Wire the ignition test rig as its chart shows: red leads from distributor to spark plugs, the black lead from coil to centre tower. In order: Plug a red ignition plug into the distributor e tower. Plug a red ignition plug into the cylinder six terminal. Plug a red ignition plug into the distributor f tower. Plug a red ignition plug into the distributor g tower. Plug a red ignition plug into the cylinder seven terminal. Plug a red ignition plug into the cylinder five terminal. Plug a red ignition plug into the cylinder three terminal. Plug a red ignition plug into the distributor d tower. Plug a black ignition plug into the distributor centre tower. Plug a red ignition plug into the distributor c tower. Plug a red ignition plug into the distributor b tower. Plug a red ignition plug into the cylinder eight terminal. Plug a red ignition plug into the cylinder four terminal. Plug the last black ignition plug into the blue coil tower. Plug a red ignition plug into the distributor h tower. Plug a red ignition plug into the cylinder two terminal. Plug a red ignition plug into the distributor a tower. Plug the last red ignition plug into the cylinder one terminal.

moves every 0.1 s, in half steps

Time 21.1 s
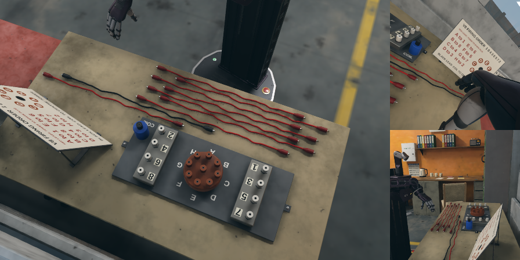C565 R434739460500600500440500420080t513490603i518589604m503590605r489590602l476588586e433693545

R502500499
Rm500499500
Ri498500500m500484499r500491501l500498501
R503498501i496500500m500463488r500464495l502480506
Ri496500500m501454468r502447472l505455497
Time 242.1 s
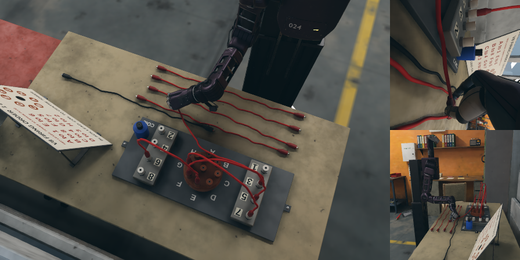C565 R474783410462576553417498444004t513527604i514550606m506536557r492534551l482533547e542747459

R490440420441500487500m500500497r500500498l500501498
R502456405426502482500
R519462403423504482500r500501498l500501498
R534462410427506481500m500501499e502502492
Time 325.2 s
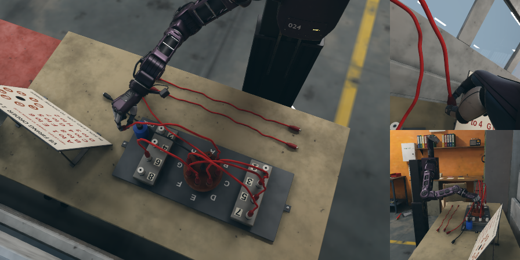C565 R440741360487583446428455447004t513528604i513551605m505538553r491536547l482535542e491729459

R490534391476474449500
R497544413485474445500
R503556433491476443500e454454432
R512568456497478445500e488490424
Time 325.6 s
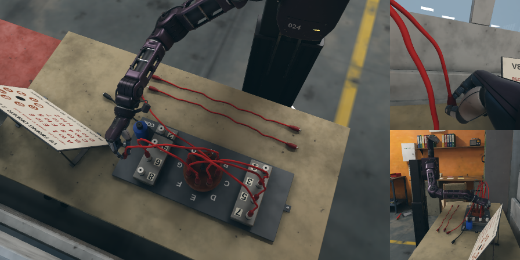C565 R441749344523577440425475439004t513528604i513551605m505538553r491536547l482535542e479719445

R526576471498478446500
R533566485500480457500
R531546496501486468500
R521524503
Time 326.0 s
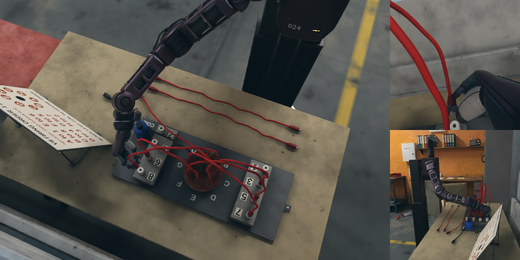C565 R447762341554564445430499429004t513528604i513551605m505538553r491536547l482535542e482722432

R509508503501498494500
hold
hold
hold
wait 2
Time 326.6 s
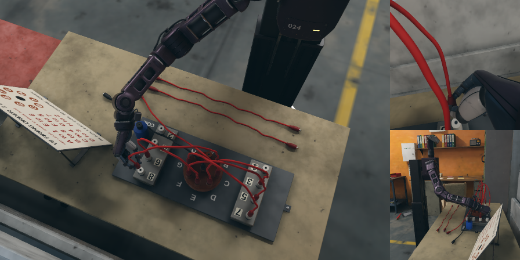C565 R448762341555563446430500429004t513528604i513551605m505538553r491536547l482535542e482722431

R505498504
hold
hold
hold
Rt505527488i505474488r500501500
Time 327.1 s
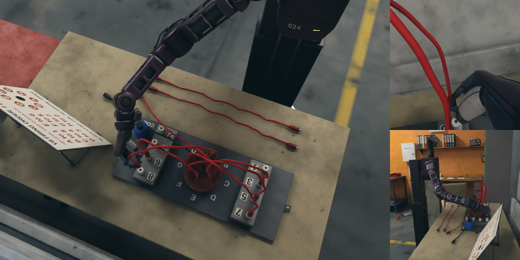C565 R448762341555563446430500429004t513528604i513551605m505538553r491536547l482535542e482722432

Rt505529486i506473486
hold
Ri506472485
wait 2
R504506499496500505500
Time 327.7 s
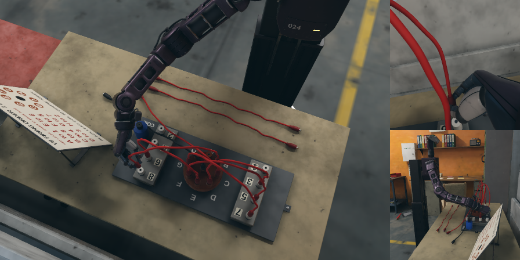C565 R448762341555563446430500429004t513528604i513551605m505538553r491536547l482535542e482722432

R506512501492500510500
R507520503491500511500
R505520504492500510500
R506522501496500508500
